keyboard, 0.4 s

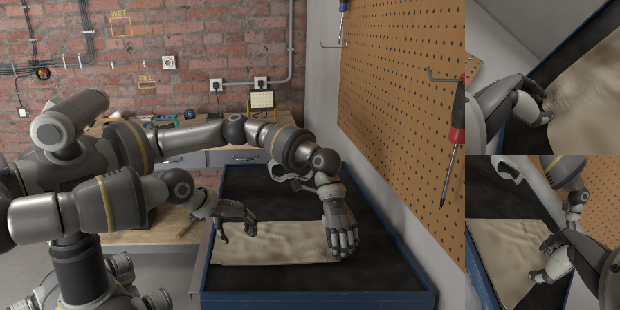R -13 447 658, 18 98 3, 90 -18 40, 43, tips 13 12 105, 18 67 105, 3 67 106, -11 68 102, -23 69 92. L 209 495 653, 4 100 -3, -6 3 100, 28, tips 13 -20 104, 17 -61 105, 3 -60 105, -11 -60 103, -23 -62 92. Camera 508, -2 36 93, 100 5 0

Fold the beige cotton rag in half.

R> x1 L> d1 w5 i1 e1 z17 thumb 0 7 0 index 1 -5 0 middle 0 -2 0 ring 0 -3 0 little 0 -3 0
